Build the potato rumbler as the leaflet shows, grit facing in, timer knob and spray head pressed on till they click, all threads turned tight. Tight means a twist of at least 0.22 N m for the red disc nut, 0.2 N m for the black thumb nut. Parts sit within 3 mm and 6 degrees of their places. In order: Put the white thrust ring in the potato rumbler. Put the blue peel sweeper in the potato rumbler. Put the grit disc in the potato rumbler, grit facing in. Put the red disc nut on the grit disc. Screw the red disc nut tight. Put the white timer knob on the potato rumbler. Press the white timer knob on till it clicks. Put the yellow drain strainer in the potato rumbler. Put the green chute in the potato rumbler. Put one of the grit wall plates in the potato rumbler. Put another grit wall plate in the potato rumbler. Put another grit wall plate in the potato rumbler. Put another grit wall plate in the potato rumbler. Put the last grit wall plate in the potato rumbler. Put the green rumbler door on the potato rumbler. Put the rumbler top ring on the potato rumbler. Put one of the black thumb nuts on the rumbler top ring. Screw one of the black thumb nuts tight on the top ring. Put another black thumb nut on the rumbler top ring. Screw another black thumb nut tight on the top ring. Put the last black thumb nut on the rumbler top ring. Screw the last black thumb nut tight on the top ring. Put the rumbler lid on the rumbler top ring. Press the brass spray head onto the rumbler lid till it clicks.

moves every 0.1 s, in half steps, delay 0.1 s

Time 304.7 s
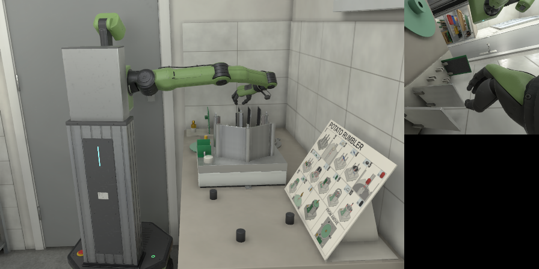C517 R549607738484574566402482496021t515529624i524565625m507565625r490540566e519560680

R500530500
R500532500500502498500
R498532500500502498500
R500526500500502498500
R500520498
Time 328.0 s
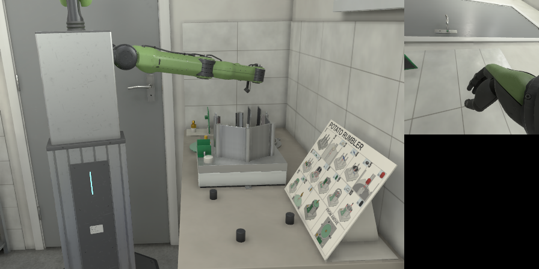C517 R542571732506541591418449528022t515528625i524565625m506565625r490540566e501548649

R516506510500512506500
R534514522502528512500
R556524535502544522500
R571534541502554528500
R575540541502560534500
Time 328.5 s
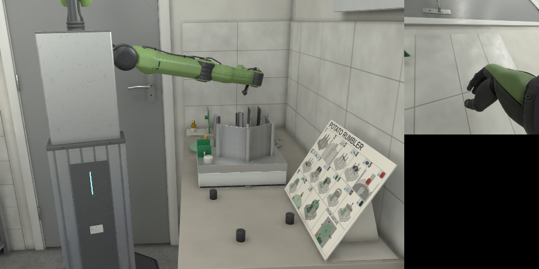C517 R551575737522542588433441544022t515528625i524565625m506565625r490540566e500551650

R572544537502560536500
R566546531501560538500
R560548525501558540500
R552546521501558540500
R546546519501556542500e476514530
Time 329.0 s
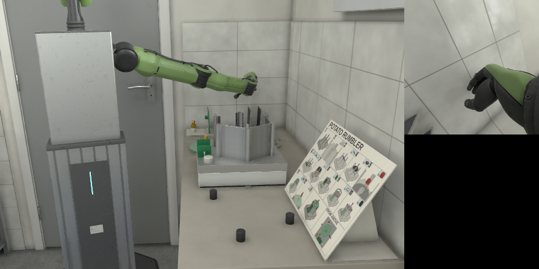C517 R569587744548553570486426566022t515528625i524565625m506565625r490540566e495558655

R538542515501556542500
R530540510501556544500
R522532506499554544500e482498530
R510530500499554544500e486500524
R502524496499552544500
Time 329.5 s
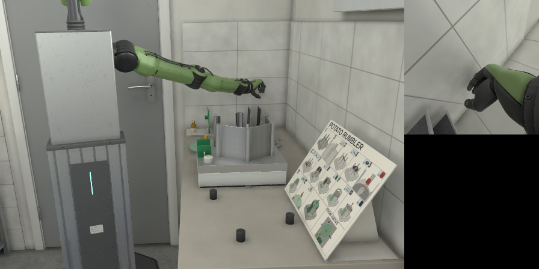C517 R577599746550576542552435556022t515528625i524565625m506565625r490540566e489560664

R496518494499552544500
R486514490497550546500
R474508486497550548500
R460502483495548548500
R452498479493546548500
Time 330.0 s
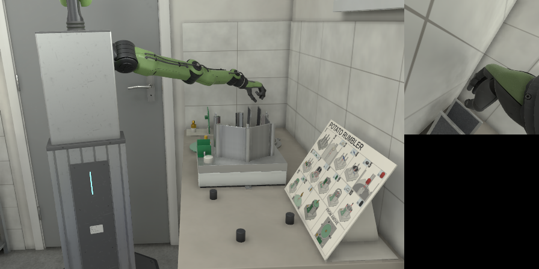C517 R573603743531592523589463527022t515528625i524565625m506565625r490540566e486555672

R452494481493538542500
R460494485494528532500
R476496490496516518500
hold
hold
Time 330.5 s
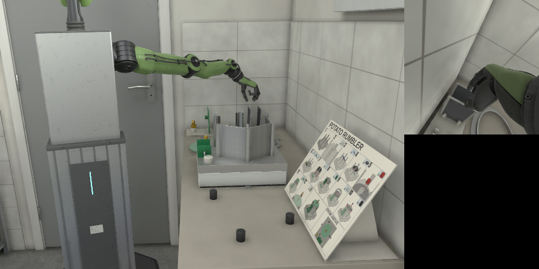C517 R562602739509599514599491504022t515528625i524565625m506565625r490540566e483550676

hold
R496498502
R494498502
hold
R498500500500502500500
hold
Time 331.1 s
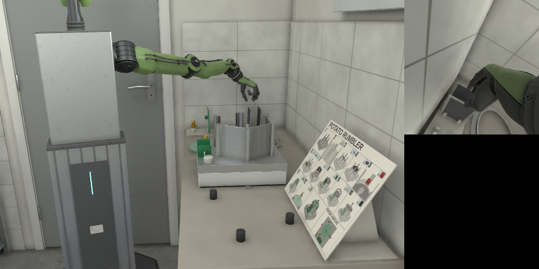C517 R562602739509599514600491504022t515528625i524565625m506565625r490540566e483550676

hold
hold
R498510500e500510500
R498526500e500526500
R500542500e500538500
R502550500e500544500
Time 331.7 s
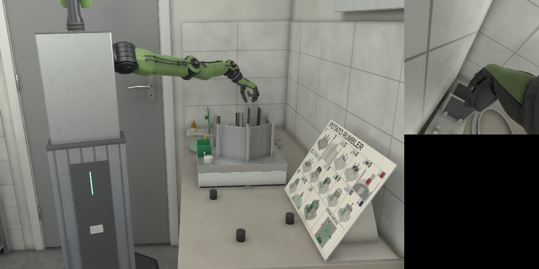C517 R562606739509599514600491503022t515528625i524565625m506565625r490540566e483555676

R500550500e500546500
R498542500e500544500
R500528500e502536500
R500510500
hold
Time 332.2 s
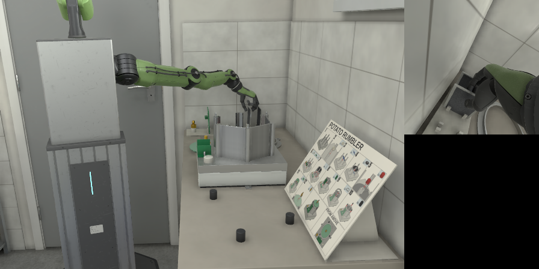C517 R562617739509599514600491503022t515528625i524565625m506565625r490540566e483565676

hold
hold
hold
Rt500506500i500496500m500495500
hold
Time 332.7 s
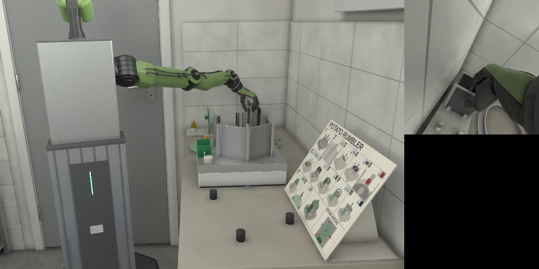C517 R562616739509599514600491503022t515529625i524565625m506565625r490540566e483564676

Rt500506500i500496500m500495500
Rt500505500i500495500m500495500
Rt500505500m500495500
Rt500505500i500495500m500495500
Rt500505500i500495500m500495500
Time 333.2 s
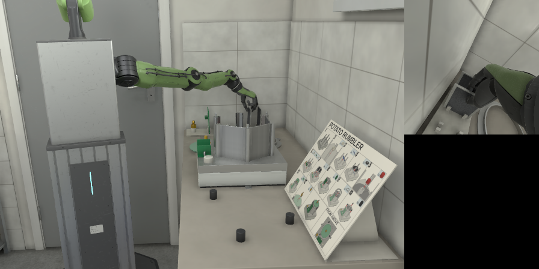C517 R562616739509599514600491503007t515537625i524559625m506558626r490540566e483564676

Rt500501500i500495500m500499500
Rt500502499i500498500m500499499
Rt502521492i498492497m500491495r500500499
Rt506542476i496482490m499481488r500500497
Rt510554458i493473483m497473481
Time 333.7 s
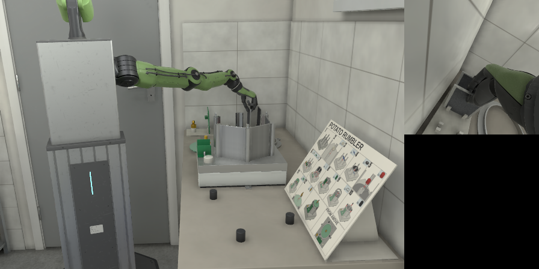C517 R562616739509599514600491503001t515539625i524555626m506555625r490540566e483564676

Ri495472483m497472481r500500497
Rt510551460i497471483r500500497
hold
Ri494472484r500500497
hold
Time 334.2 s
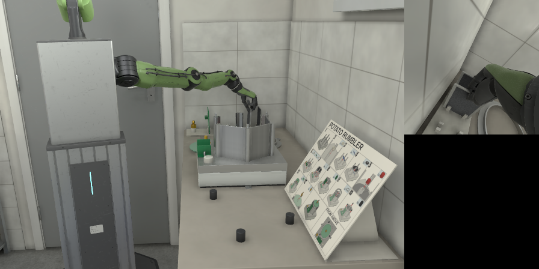C517 R562616739509599514600491503000t516542624i524555625m507555625r490540561e483564676

R500494500r500501497
R500484500
R500470500
R500456500498500500500r500501498
R500450500
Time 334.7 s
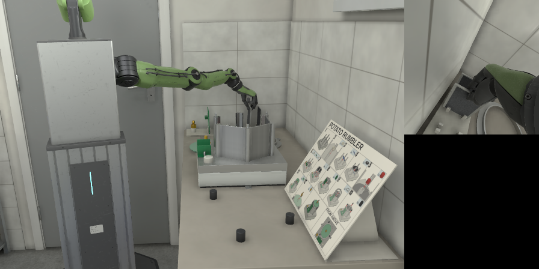C517 R562613739509599513600491503000t516542624i523555625m507555625r490541557e484563676

R500456500
R500470498
hold
R498494500
R498498500
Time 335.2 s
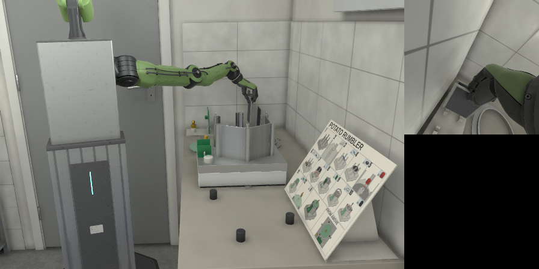C517 R562605739509599513600491503000t516542624i523555625m507555625r490542556e485562675

hold
R498498500
R498490500e500490500
R498478500e500478500
R500464498e500466500
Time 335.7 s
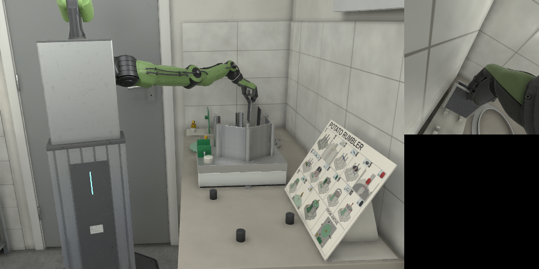C517 R562604740509599513600491503000t516542624i523555625m507555625r490542556e485560675

R498456498e500458500
R500446498e500450500
R498438500e502448500
R498440500e502448500
R498448500e500452500
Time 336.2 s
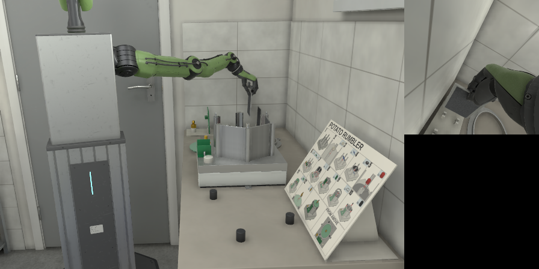C517 R562591739509599513600491503000t516542624i523555625m507555625r490542556e485547675

R500452500e500452500
R500452500e500452500
R500452500t508550461m497472480r500501500e500452500
R498450498e500452500
R498450498e500452500
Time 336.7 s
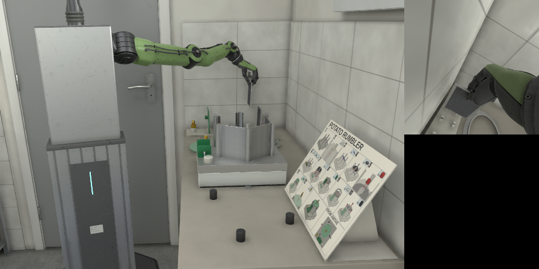C517 R562578740509599513600491503000t516542624i523555625m507555625r490543556e485535675

R498450500e500452500
R500452500e500452500
R500452500e500452500
R498450498e500452500
R498454498e500452500
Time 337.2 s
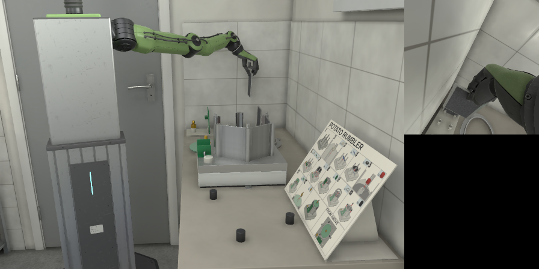C517 R562567739509599513600491503000t516542624i523555625m506555625r490543556e485525675

R498462500e498454502
R498476500e500468502
R498488500
hold
hold
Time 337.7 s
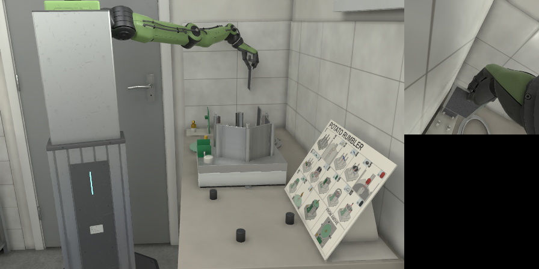C517 R562559739509599513600491503000t516542624i523555625m506555625r490543556e485516675

hold
hold
R514510500502496490500
R530526500504490476500
R544542499504484466500e510546474
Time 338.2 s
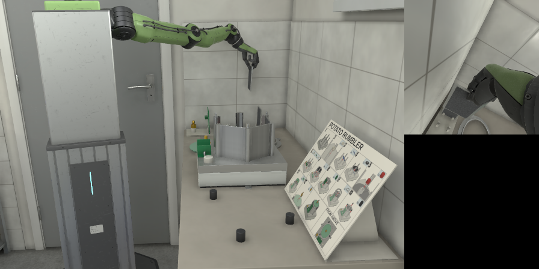C517 R564561740513598514599486505000t516542624i523555625m506555625r490543556e485518674

R550548497507478460500
R546548495509472460500
R538532491510470464500
R526526488510466470500t507550462
R518518486510462476500
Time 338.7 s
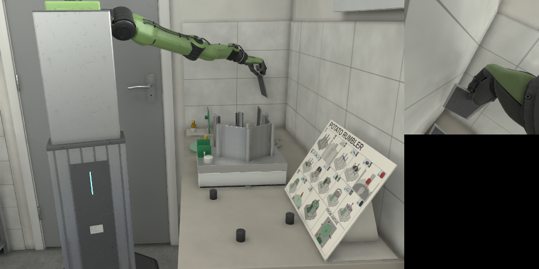C517 R576572739540588526586454524000t516542624i523555625m506555625r490543556e490530662

R508516484508456480500
R500510482504450484500
R490502480498446488500
R480494480494446492500
R470482482490442496500
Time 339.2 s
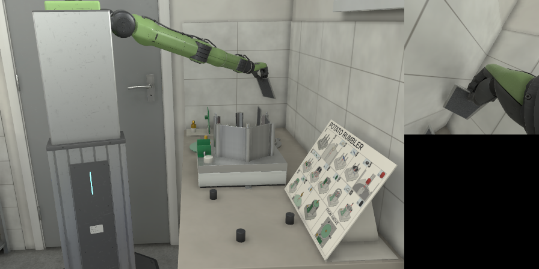C517 R578575736538581544564442551000t515542624i523555625m506555625r490543556e496530650

R458472485488438498500
R448460489482438500500
R438454491478438502500
R426446495474438504500
R418444495474440506500
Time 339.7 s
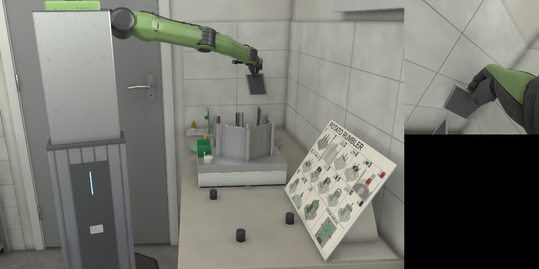C517 R564567732511588546522453585000t515542624i523555625m506555625r490543556e503513645

R412442497472440506500
R408442495470442506500
R414446495472448506500
R430456495478460506500
R458472495488476504500
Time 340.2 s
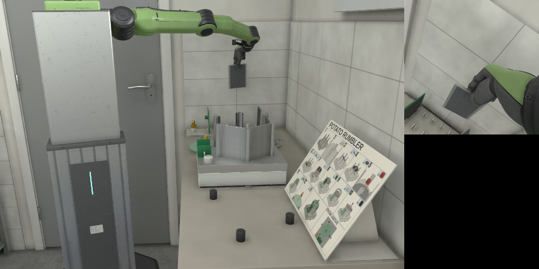C517 R541554730488597522478476595000t515542624i523555625m506555625r490543556e500499653

R482486496494490502500
hold
hold
hold
B500500494
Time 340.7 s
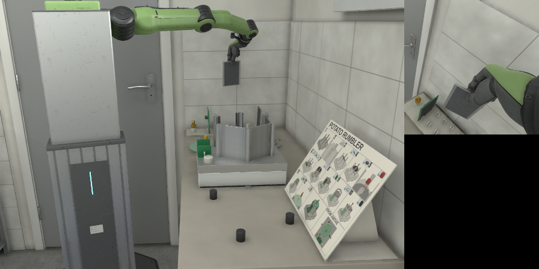C517 R537552729485597516471480594000t515542624i523555625m506555625r490543556e500498655

B500500480
R502498498 B500500461
R504498494 B500500446
R506498492 B500500439
B500500441
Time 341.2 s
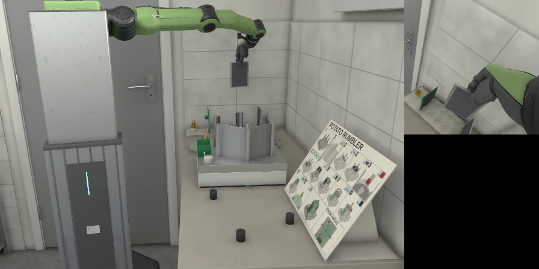C517 R552552710487598518483480596000t515542624i523555625m506555625r490543556e508498638

B500500452
B500500469
R496498506 B499500488
R494498508t507549463 B493500499
R496498506 B484500502
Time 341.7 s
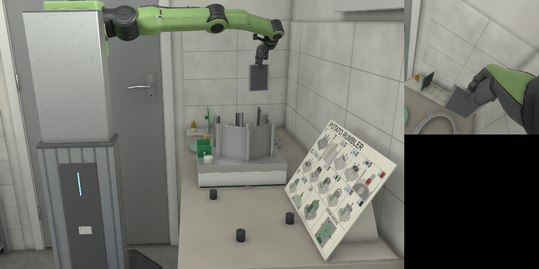C517 R566552688489597520495479598000t515542624i523555625m506555625r490543556e512498625

B474500500
R500496488502500500500 B465500498
B456500498
R500496494 B449500497
B442500497
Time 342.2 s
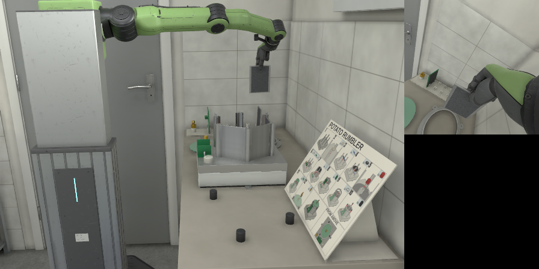C517 R566552673489597520494479598000t515542624i523555625m506555625r490543556e513498606

B437500498
B432500498
B429500498
B428500498
B428500499
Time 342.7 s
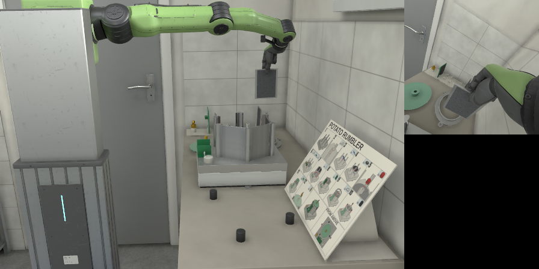C517 R568552641489597520495479598000t515542624i523555625m506555625r490543556e514498577

B431500499
B433500499
B438500498
B443500499
B450500499
